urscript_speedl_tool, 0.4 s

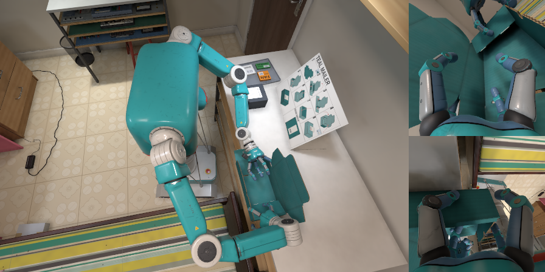R 226 964 105, -25 91 34, -80 -39 46, 83, tips 0 -48 123, 48 0 123, 0 49 123, -50 0 123. L 271 951 288, 41 18 -89, -91 6 -41, 87, tips 0 50 123, 51 0 123, 0 -50 123, -50 0 124. Base. Camera 1014, -1 89 46, 100 1 0

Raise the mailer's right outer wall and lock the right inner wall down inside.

speedl(in_tool([-0.025, -0.024, -0.020, -0.24, 0.25, 0.00]), a=5) # right
rq_move(88) # right
set_thumb([0.000, 0.000, 0.000]) # right
set_index([0.000, 0.000, 0.000]) # right
set_middle([0.000, 0.000, 0.000]) # right
set_ring([0.005, 0.000, 0.000]) # right
speedl(in_tool([0.000, 0.000, 0.000, 0.00, 0.00, 0.00]), a=5) # left
rq_move(108) # left
set_thumb([0.000, 0.000, 0.000]) # left
set_index([0.000, 0.000, 0.000]) # left
set_middle([0.000, -0.001, 0.002]) # left
set_ring([0.000, 0.000, 0.000]) # left
set_base([0.000, 0.000, 0.000])
